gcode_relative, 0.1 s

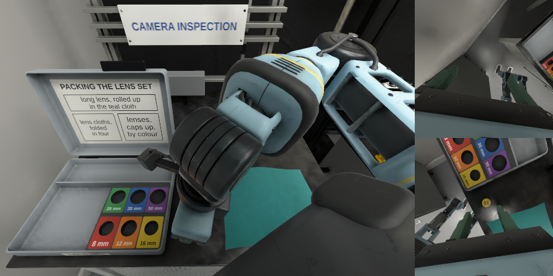R 324 -74 121, 13 15 -98, 76 -65 0, 57. L 399 473 283, 0 0 -100, 0 -100 0, 110. Base. Head -30 45. Camera 202 -41 458, 61 -35 -71, -50 -87 0

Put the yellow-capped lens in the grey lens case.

T1 G91 G1 X-0.7 Y0.3 Z-0.2
